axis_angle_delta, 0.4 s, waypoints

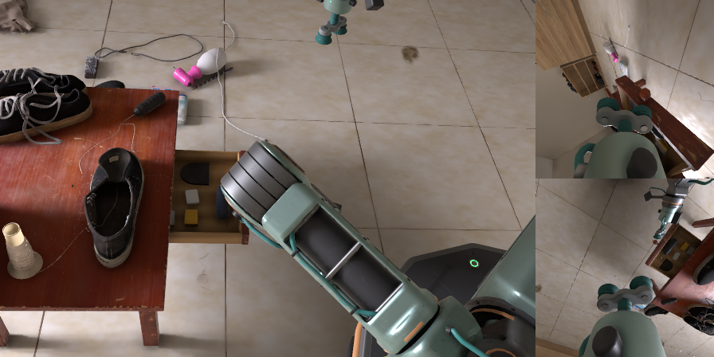R 615 -158 560, 0 0 -100, 0 100 0, 40. L 585 2 262, 85 -32 -42, -12 65 -75, 40. Camera 126 661 1208, 38 -54 -75, -74 -67 10

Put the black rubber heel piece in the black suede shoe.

right position: 0.0 0.0 0.0
left position: 3.6 1.4 1.9; rotation: 0.62 0.36 -0.70 26.1
